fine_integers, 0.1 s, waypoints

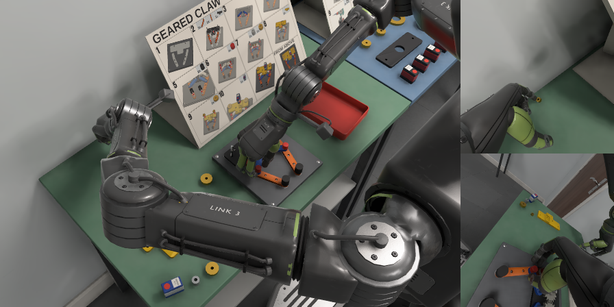R 371 49 47, 2 -1 -100, 17 99 -1, 21, tips 15 28 124, 24 64 125, 6 65 125, -10 41 62, -21 40 56. L 648 223 36, -1 0 -100, -100 0 1, 55, tips 15 1 124, 15 -95 126, 6 -44 74, -10 -40 66, -22 -39 60. Base. Camera 16 492 915, 40 -40 -82, -70 -71 0
37134,4888,4676,2701,31115,-106,2121,1502,2841,12411,2381,6448,12502,592,6477,12520,-976,4065,6234,-2148,3969,5591,64769,22269,3618,22144,-22210,-107,5489,1541,72,12437,1520,-9481,12556,605,-4354,7430,-983,-3996,6622,-2158,-3892,5997,0,0,0

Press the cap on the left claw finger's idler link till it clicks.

37575,3891,6120,2684,31092,-94,2043,1447,2784,12423,2377,6534,12517,588,6556,12530,-976,4093,6588,-2148,3969,5891,64794,22210,3607,22096,-22254,-76,5501,1544,97,12432,1532,-9537,12550,604,-4381,7423,-984,-3999,6649,-2072,-3882,5891,-7,-18,-2
